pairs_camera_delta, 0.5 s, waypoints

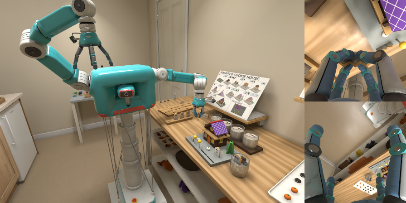R -248 -155 670, 5 94 33, 92 -17 36, 126, tips 0 -73 123, 72 0 123, 0 72 123, -72 0 123. L 306 92 1051, 4 94 33, 48 27 -83, 11, tips 0 12 122, 11 0 123, 0 -12 122, -12 0 122. Base. Camera 598, -5 -94 -33

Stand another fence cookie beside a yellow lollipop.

R: position x=+0 y=+0 z=+0 rotation rx=+0.1 ry=+0.0 rz=+0.0 thumb thumb_x=+0 thumb_y=+0 thumb_z=+0 middle middle_x=+0 middle_y=+0 middle_z=+0 ring ring_x=+0 ring_y=+0 ring_z=+0 | L: position x=-21 y=+68 z=-175 rotation rx=-1.3 ry=-25.6 rz=-9.0 grip=-11 thumb thumb_x=+0 thumb_y=-3 thumb_z=-2 index index_x=-7 index_y=+0 index_z=-4 middle middle_x=+0 middle_y=+6 middle_z=-3 ring ring_x=+5 ring_y=+0 ring_z=-3 | base forward=+0 left=+0 turn_left=+0.0
